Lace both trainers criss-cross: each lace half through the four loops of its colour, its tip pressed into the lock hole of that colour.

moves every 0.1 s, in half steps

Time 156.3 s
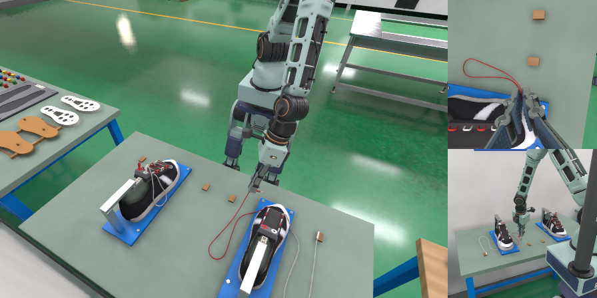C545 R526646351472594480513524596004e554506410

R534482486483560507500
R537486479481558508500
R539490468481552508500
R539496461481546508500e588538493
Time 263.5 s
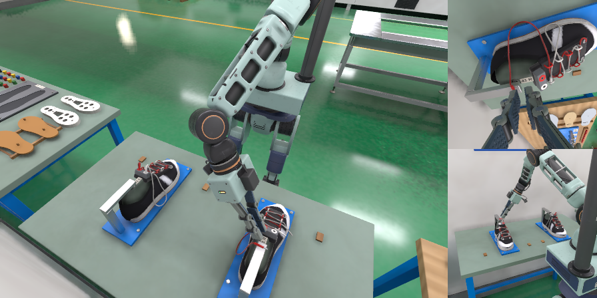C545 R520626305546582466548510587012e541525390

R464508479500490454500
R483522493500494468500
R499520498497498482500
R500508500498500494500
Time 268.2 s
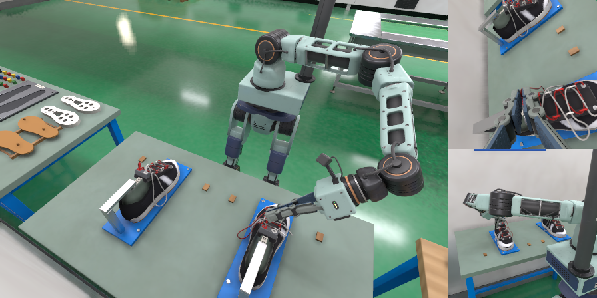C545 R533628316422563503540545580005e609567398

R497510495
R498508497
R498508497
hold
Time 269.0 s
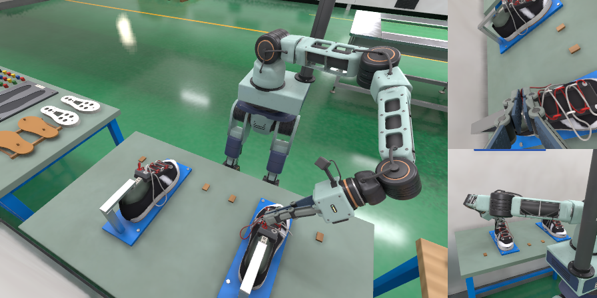C545 R533630316422563503540545580005e608568397

hold
hold
hold
hold
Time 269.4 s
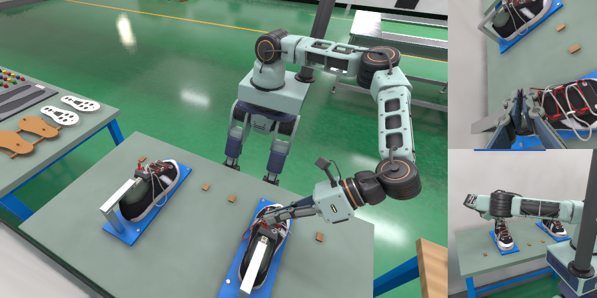C545 R533630316422563503540545580005e608568397

hold
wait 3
R499508496
R498512494
R497516492
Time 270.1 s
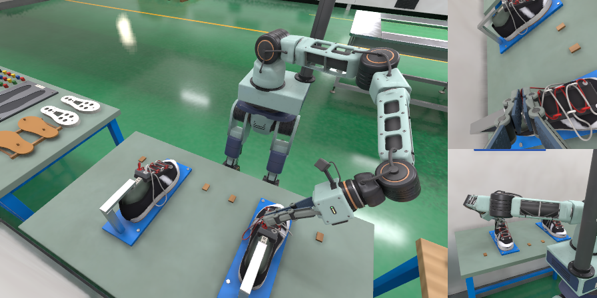C545 R533631315422562504540545580005e608569396

R497516492
hold
hold
R499508498
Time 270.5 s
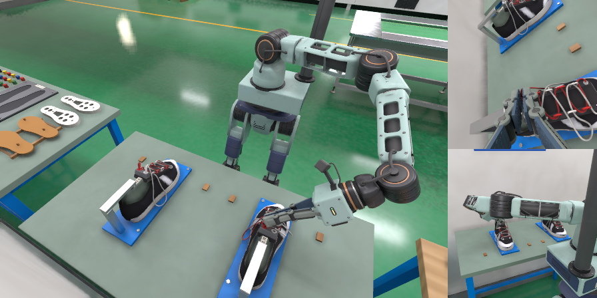C545 R532631315422562504540546580005e607570395

R500504500501498497510
R500502500501498497506
hold
hold
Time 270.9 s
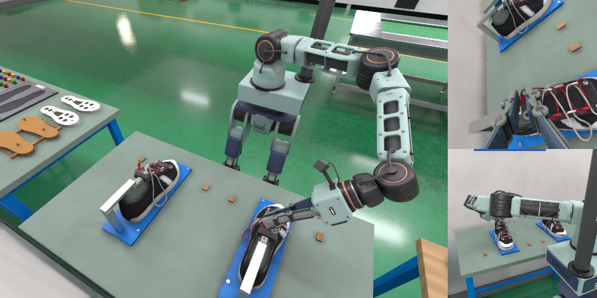C545 R532631315422563503540545580012e608569396

R502498499
R507492500
R514484503
R517480503
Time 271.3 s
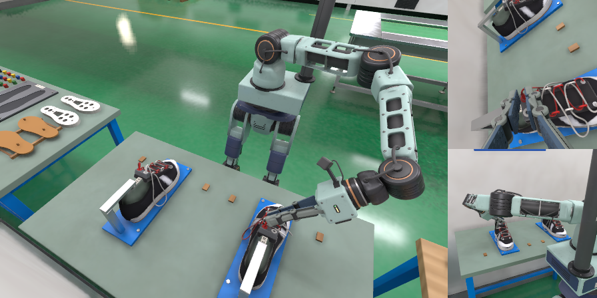C545 R535629315422563503540545580012e608568397

R517482503498500497500
R517492503490492482500
R517502507483482468500
R518508509478476457500e510396549
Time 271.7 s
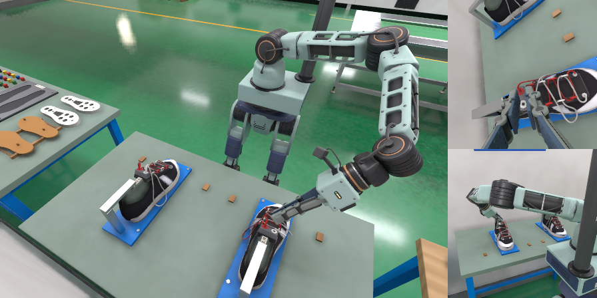C545 R538628316435575490540545580012e611557402

R518516505477472453500e481378540
R513524501477472453500
R507528500478476454500
R502528496483480461500
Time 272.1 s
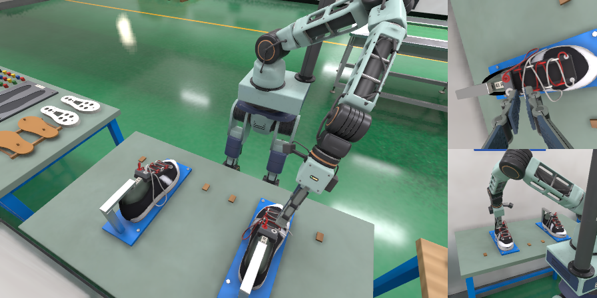C545 R541634317468589466540545580012e600530408

R500522493485484471500
R501512494491490484500
R502502499
hold
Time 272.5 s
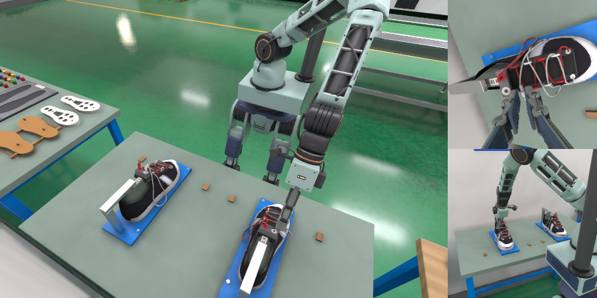C545 R541636316479589460540545580012e585519406

hold
R515504487
R529512475
R523522477
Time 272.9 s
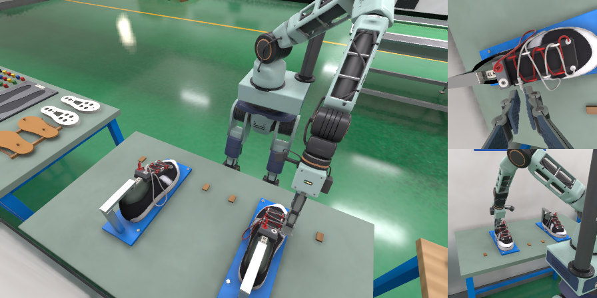C545 R545638312479589460540545580012e587521405

R504526485
R491518494
R488506501
hold
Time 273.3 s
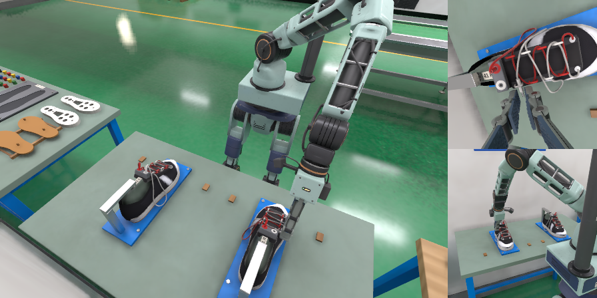C545 R543641311479589460540545580012e587524402

R497500502500500500488
hold
hold
hold
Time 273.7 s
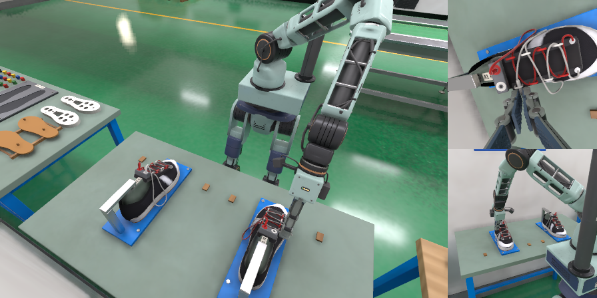C545 R543641312479589460540545580005e586524402

R503500498
R514498493
R528494491500498500500
R539486500503490501500
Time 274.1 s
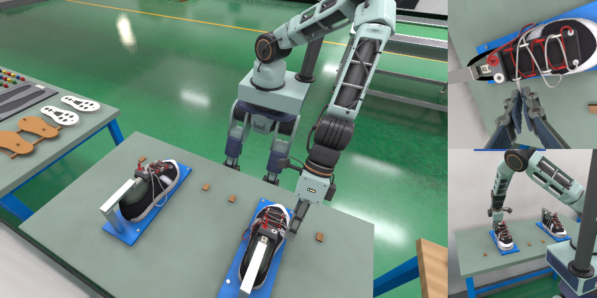C545 R547640310480590460538545581005e588525402

R547476511507476503500
R558460528511460505500
R571448543515446507500
R577442549517440507500
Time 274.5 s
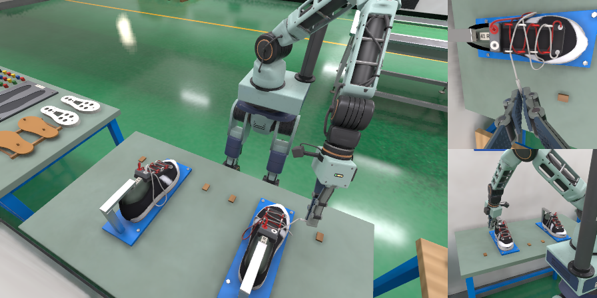C545 R561630318489592462507538592004e587516411

R579440550517438507500
R580440549518436509500
R581438551520436508500
R581440551520436508500
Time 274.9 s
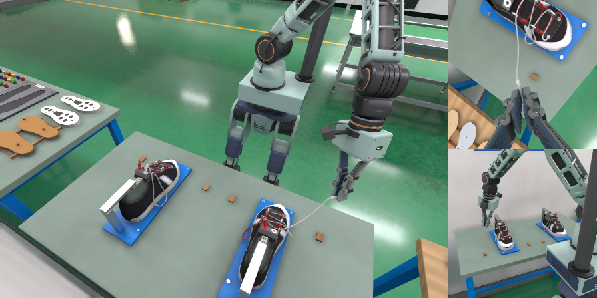C545 R579617329499596472460525588004e583506422

R580440549519436506500
R579440550517438507500e491484528
R581438551518436509500
R579442550518436509500
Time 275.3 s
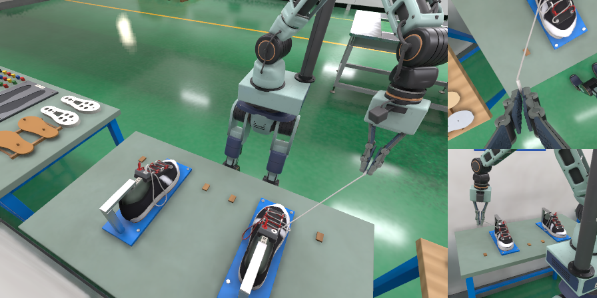C545 R596603340502599485422511561004e580501429

R574442546519436506500
R556454535516438506500
R535468519513436505500
R503486498511434505500
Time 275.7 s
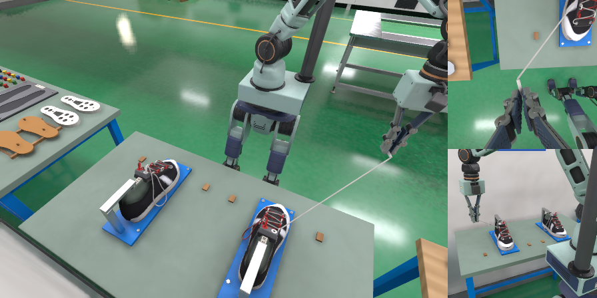C545 R606594346501600497402502518004e579501429

R472502478508434504500
R440520456504436502500
R417534440500438500500e482520449
R407540433499436498500
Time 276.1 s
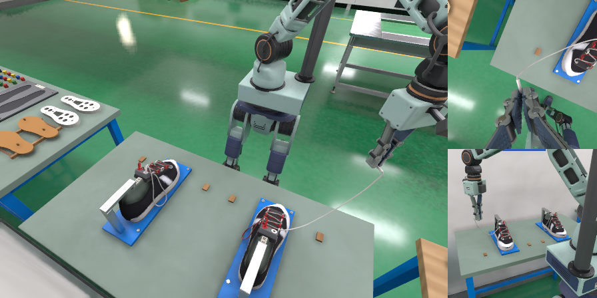C545 R592599336500600500405500469004e577504420

R403542431500434500500
R403542431498434501500
R403544431498434501500
R402542432497434499500
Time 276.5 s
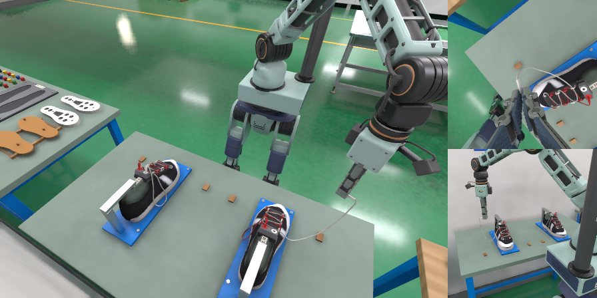C545 R570609321500600501431501428004e568512405

R403542431497434499500
R401542430497432499500
R403542431498434501500e449560440
R410538441498442501500e453558450
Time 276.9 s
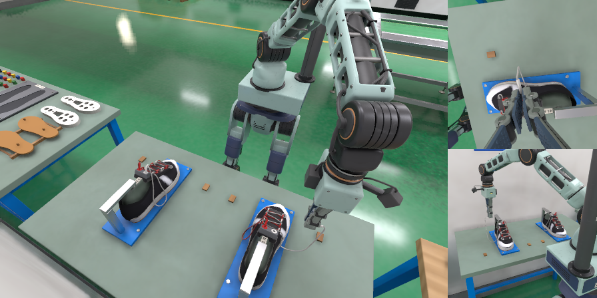C545 R549618306500600501474501403004e556524391

R416534453497452499500
R425528469497464499500
R431524482498474501500
R437520490498482501500
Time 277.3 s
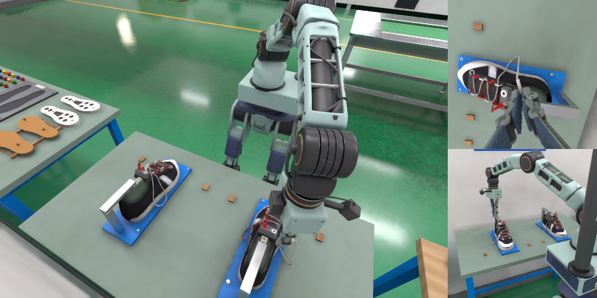C545 R532624299500600500500500400004e546534384

R438520494498488501500
R450514498498492501500
R467510498500494500500
R486504500500496500500
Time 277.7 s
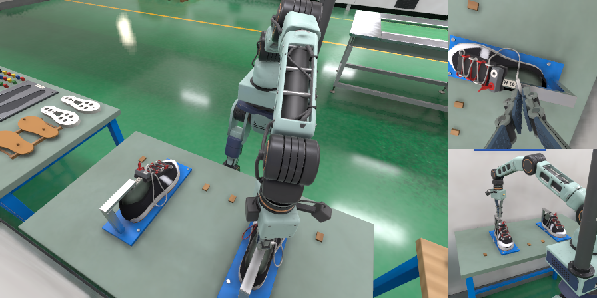C545 R523627299500600500506500400004e539537383

R497502499
hold
hold
hold
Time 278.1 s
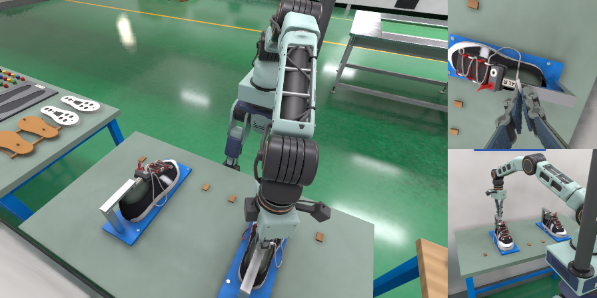C545 R523627299500600500506500400004e539537383

hold
R500500500
hold
R498502501
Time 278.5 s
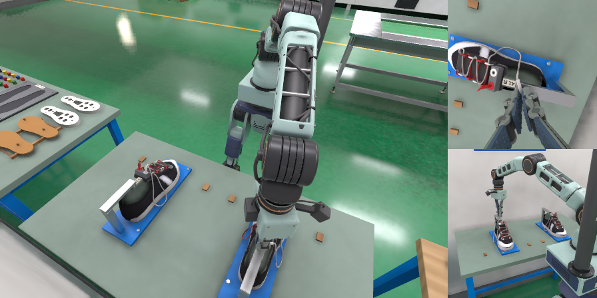C545 R523627299500600500506500400004e539537383

R497508502
R492516503
R494518502
R498514501
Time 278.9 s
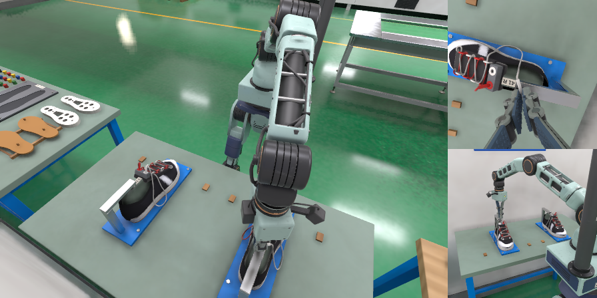C545 R522630299500600500506500400004e539538382

R500508500
R500502500500500500510
R500500500500500500506
hold
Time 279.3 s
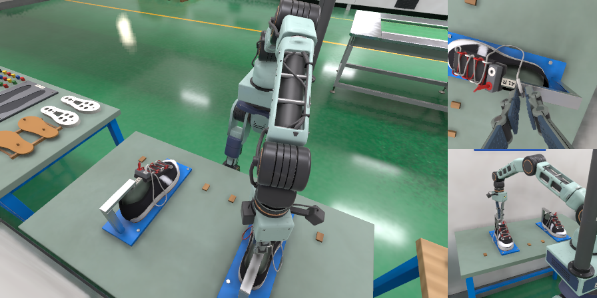C545 R522631299500600500506500400012e539538382

hold
R500498500499500503500
R503486501499500513500
R510474500499500527500
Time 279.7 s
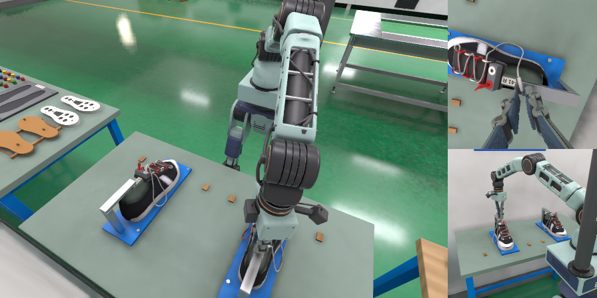C545 R522629299493600499506500400012e541537383

R524482500497500546500
R534500500498500560500
R539506500498500567500
R536506499496500568500
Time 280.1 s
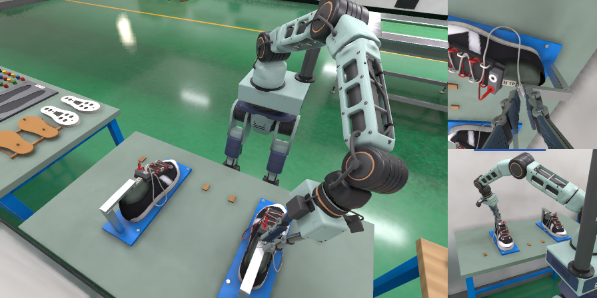C545 R529628299451587497506500400012e564537384

R532506500497500558500e613564505
R524502500497500546500
R512502499498500526500
R504502499
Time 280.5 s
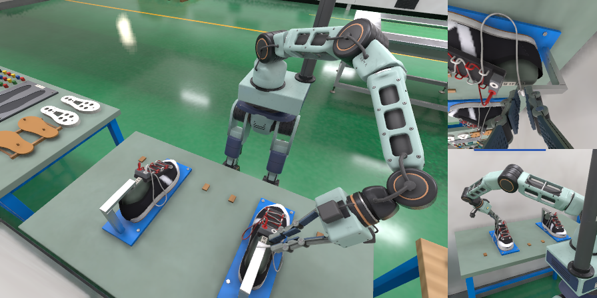C545 R534629299429571496506500400012e581549384

hold
hold
R496508501
R491516501
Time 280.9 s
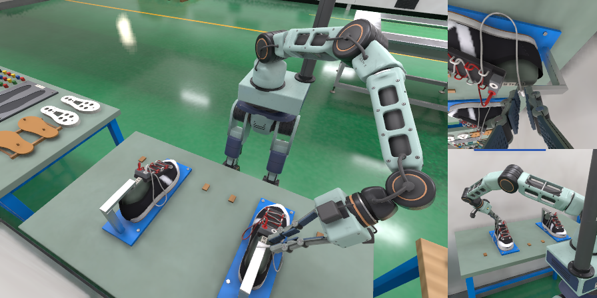C545 R533630299430571496506500400012e581549384

R491518501
R493516500
hold
R497504499500500500488
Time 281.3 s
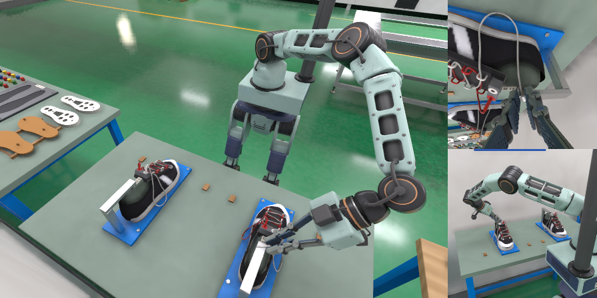C545 R532632299430571496506500400012e581550384

R500500500
hold
hold
R500498500
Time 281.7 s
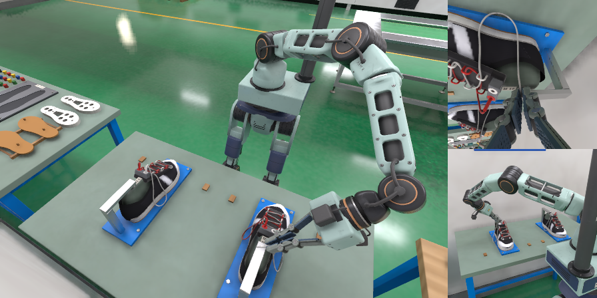C545 R532632299430571496506500400005e581550384

R504488502499498496500
R509476506498496487500
R509470513493494469500
R506474523489492449500
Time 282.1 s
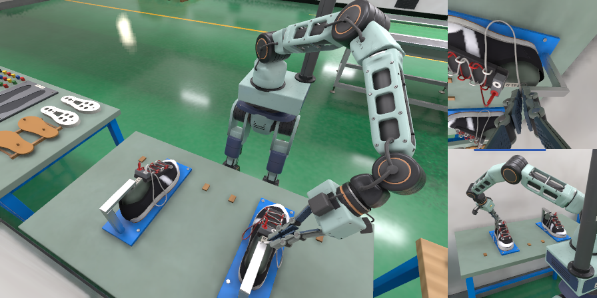C545 R533628301443581491509495401005e578540387

R505476525488490440500
R505478525488488438500
R507484524487488436500
R505490525487488436500
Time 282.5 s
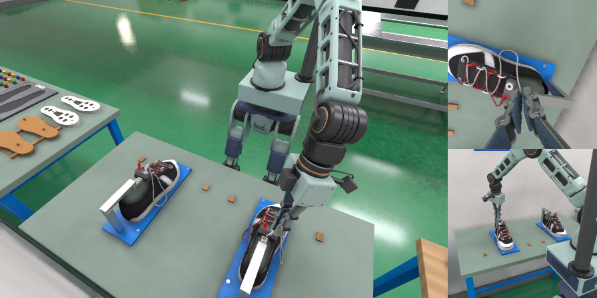C545 R534624307486597478512480403005e557516397

R503496525487488436500e371462536
R500500524488488438500
R499504523487488436500
R499508523487490439500
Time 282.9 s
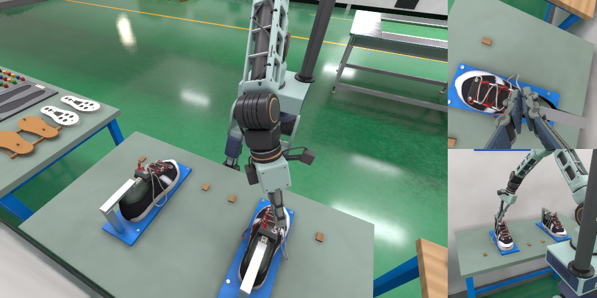C545 R534625313532590470508466406005e528512404

R499508520488490448500
R499504513492492460500
R499502506496496476500
hold
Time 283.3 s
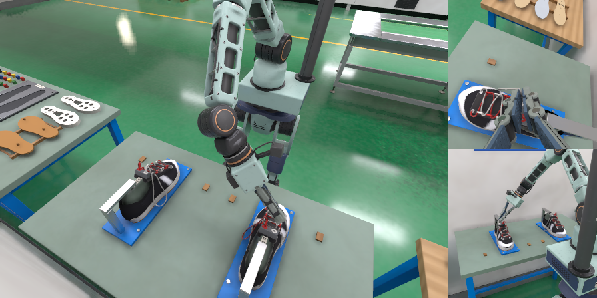C545 R534625315555577468503460409005e509518407

hold
hold
hold
R500500500
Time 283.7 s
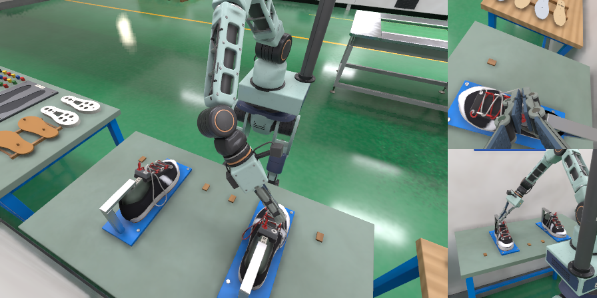C545 R534625315555577468503460409005e509519407

hold
hold
hold
hold
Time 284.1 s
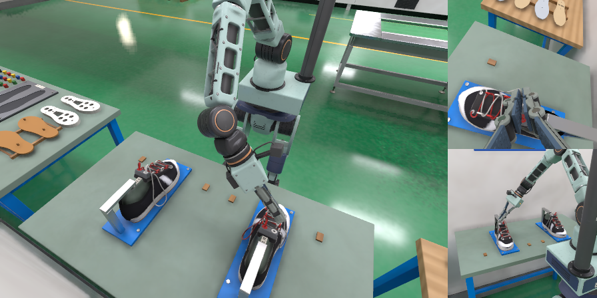C545 R534625315555577468503460409005e509519407

hold
hold
hold
hold
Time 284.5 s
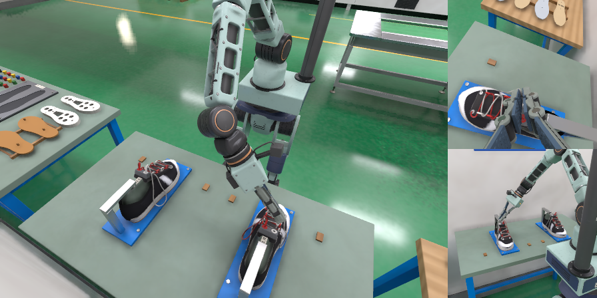C545 R534625315555577468503460409005e509519407

hold
hold
hold
hold
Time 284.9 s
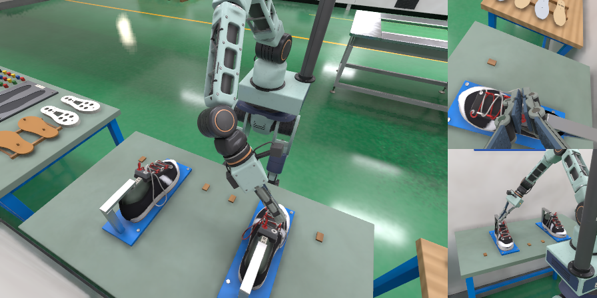C545 R534625315555577468503460409005e509519407

R499506498
R496510498
R496512498
R496512498
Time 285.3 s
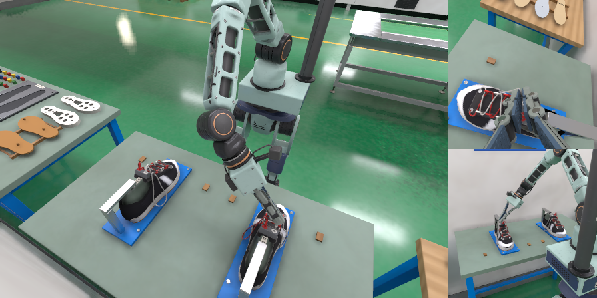C545 R534628315555577468503460409005e508520406

R498510497
R498508497
R498506497
R498508497
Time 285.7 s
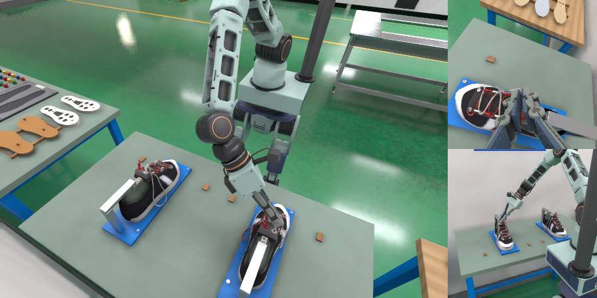C545 R533629314555577468503460409005e508521405

hold
hold
hold
R498508497
R498514494
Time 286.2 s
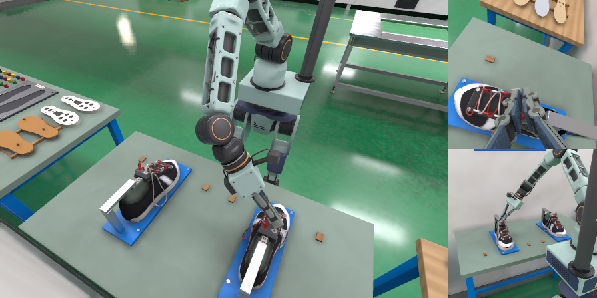C545 R533630314555577468503459409005e507522404

R497516492
R496518491
hold
R497514495
hold
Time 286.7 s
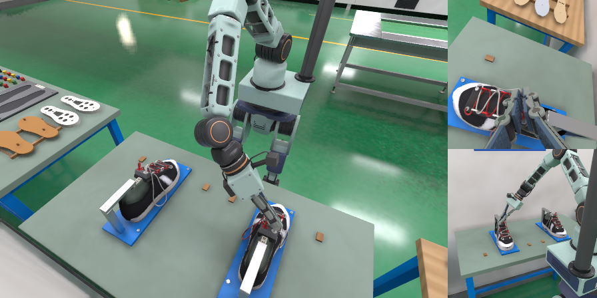C545 R533631313555577468503459409005e507523403

hold
R499508498
R500504500501500502510
R500502500501500502506
hold
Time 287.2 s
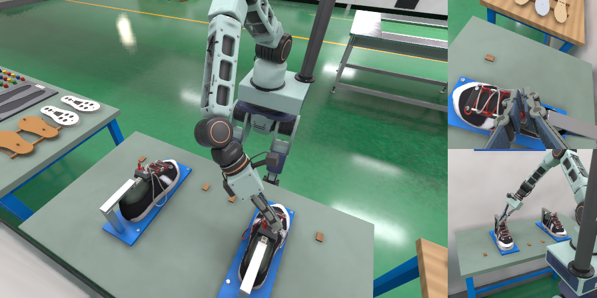C545 R533631313555577468503460409011e507523404

hold
R500498500
R496490505
R493482507
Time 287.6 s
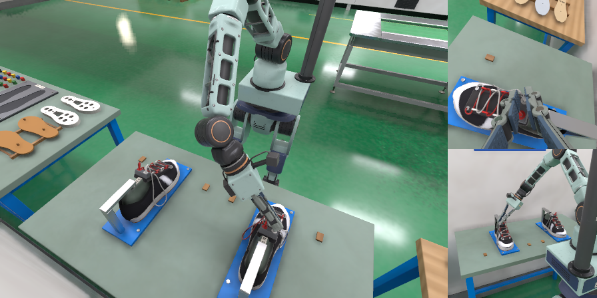C545 R533630314555577468503460408012e507522404

R492476510
R492474513502504499528
R495466521513520501500
R500458532524538500500
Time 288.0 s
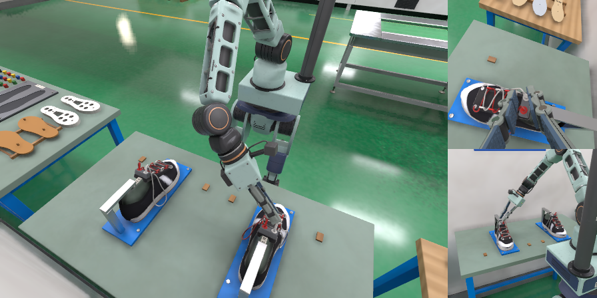C545 R531624317552579468497463407025e510517408

R506448540532548500500
R504446544536552499500
R504446544537552501500
R504446544537554501500
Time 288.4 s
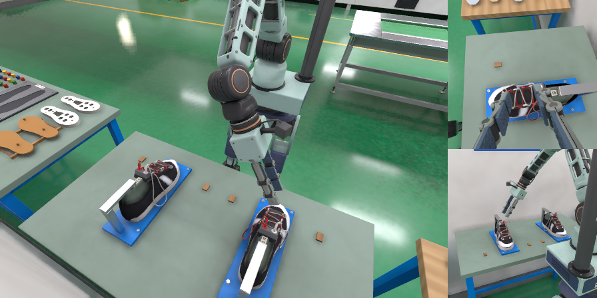C545 R532612326540587470461487409040e524504417

R505444543539554500500
R502448542536552499500
R502456535530544501500
R502466528524532500500
